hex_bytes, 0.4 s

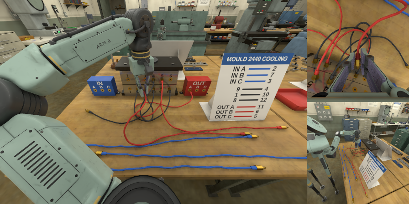R -45 271 387, 0 100 0, -91 0 -42, 14. Base. Head -14 41. Camera 406, 0 66 75, 100 0 0

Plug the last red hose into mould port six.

82A3597707F07F4B59FFF800800800800800
